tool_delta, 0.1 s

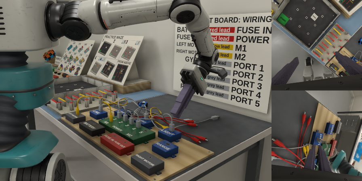R 137 287 808, -51 71 -49, -49 -71 -51, 10. L -353 33 1164, 0 100 0, 100 0 -4, 128. Base. Camera 364, 0 25 97, 100 0 0

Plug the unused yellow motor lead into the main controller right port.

R493498504501502547503 L500500500
